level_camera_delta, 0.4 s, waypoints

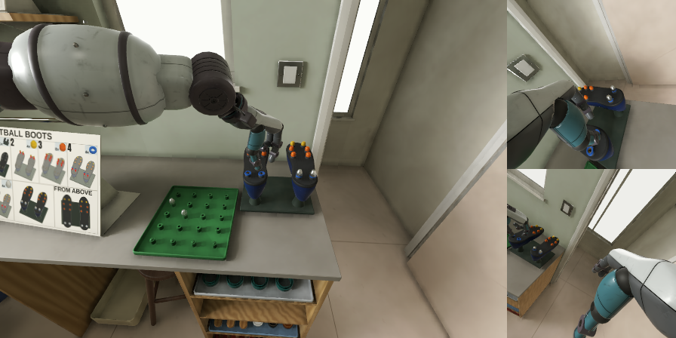R 449 44 202, 0 100 0, 5 0 100, 119, tips 21 -14 152, 30 130 154, 6 130 155. L 32 300 454, 4 100 5, -73 7 -68, 16, tips 21 -32 153, 23 -83 155, 9 -54 93. Base. Head 3 36. Camera 514, 0 59 81, 100 0 0

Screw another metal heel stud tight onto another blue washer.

R501500500500500500500t500500500i500500500 L352511488497517502501t500500500i500500500m500500500 B500500500
